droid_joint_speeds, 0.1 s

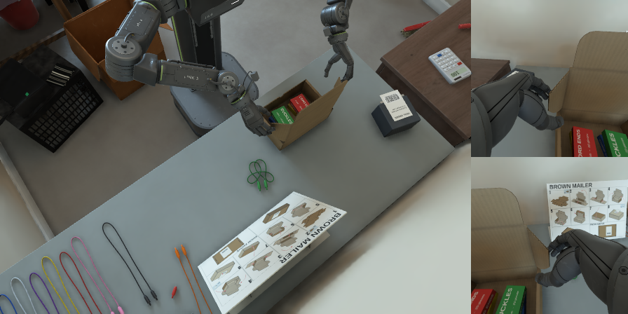R joints 117 49 -123 114 48 -39 128, 587 -124 960, 26 61 -75, 92 -39 0, 44, tips 13 11 104, 18 68 106, 4 68 105, -10 68 102, -23 70 92. L joints 117 55 -122 116 48 -41 125, 579 159 960, 28 -60 -75, -90 -43 0, 44, tips 13 -11 104, 18 -67 106, 4 -68 105, -11 -68 102, -23 -69 92. Torso joints 621. Base. Camera 908 -492 1939, -27 20 -94, 56 83 1

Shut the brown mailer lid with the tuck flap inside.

[-0.20, 0.33, 0.02, -0.24, -0.13, 0.71, -0.17, 0.45, -0.001, -0.016, 0.005, 0.000, 0.000, 0.000, 0.000, 0.000, 0.000, 0.000, 0.018, -0.007, 0.000, 0.000, 0.000, -0.21, 0.36, 0.03, -0.21, -0.21, 0.66, -0.09, 0.45, 0.000, 0.000, 0.000, 0.000, 0.000, 0.000, 0.000, 0.000, 0.000, 0.000, 0.000, 0.000, 0.000, 0.000, 0.000, -0.001, 0.000, 0.000, 0.00]
